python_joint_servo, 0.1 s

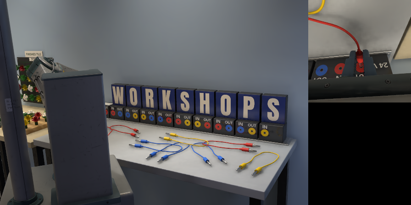R joints -19 68 -55 65 43 45 23, 781 -150 930, 31 -35 -89, 77 64 1, 12. Torso joints 543. Base. Camera -925 30 1371, 93 -27 -23, -29 -96 -5
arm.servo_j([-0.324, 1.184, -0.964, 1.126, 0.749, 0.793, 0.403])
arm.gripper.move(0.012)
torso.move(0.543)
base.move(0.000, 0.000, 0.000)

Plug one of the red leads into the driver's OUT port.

arm.servo_j([-0.303, 1.194, -0.962, 1.094, 0.748, 0.804, 0.406])
arm.gripper.move(0.000)
